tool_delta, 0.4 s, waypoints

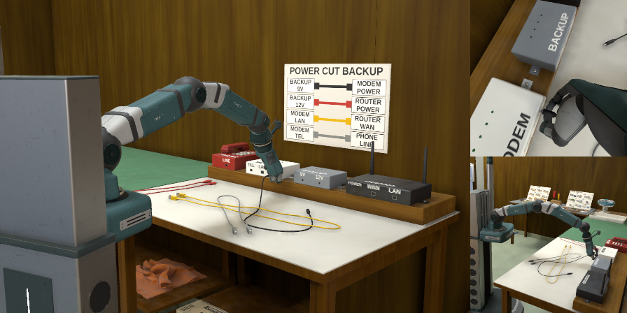R 124 392 1833, -8 63 78, 47 71 -53, 0, tips 16 37 106, 18 56 109, 6 45 63. Base. Camera 453, 0 17 99, 100 1 0

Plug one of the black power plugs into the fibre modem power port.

R506499503500500500501t506520488i504481485m500500501 B500500500
